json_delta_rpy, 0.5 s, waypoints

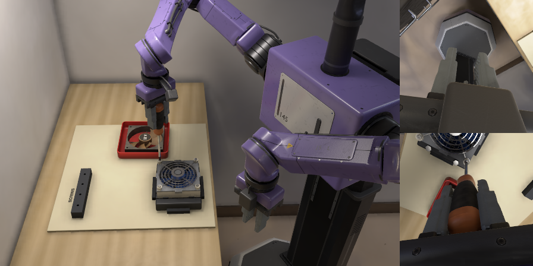R 427 -225 226, 0 2 -100, 98 22 0, 30. L 370 155 184, 0 0 -100, 24 -97 0, 26. Camera 793 625 948, -39 -66 -64, -87 49 2

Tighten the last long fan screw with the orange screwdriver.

{"right": {"position": {"x": 0.5, "y": 0.1, "z": 4.2}, "rotation": {"roll": 0.3, "pitch": 0.2, "yaw": 30.3}, "grip": 0.22}, "left": {"position": {"x": 0.6, "y": 1.1, "z": -0.3}, "rotation": {"roll": 0.0, "pitch": 0.0, "yaw": 0.2}}}
